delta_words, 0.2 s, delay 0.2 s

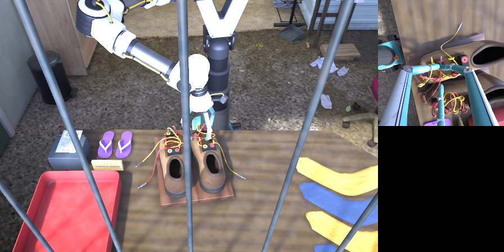R 47 927 831, 13 98 -12, -61 -1 -79, 37, tips 0 -11 198, 3 3 199, -52 30 199. Base. Camera 1835, -1 72 69, 100 2 0

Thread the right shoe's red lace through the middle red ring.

R left 1 down 2 away 1 tipaway 0 open 2t500505502i510502501m500501500 B500500500
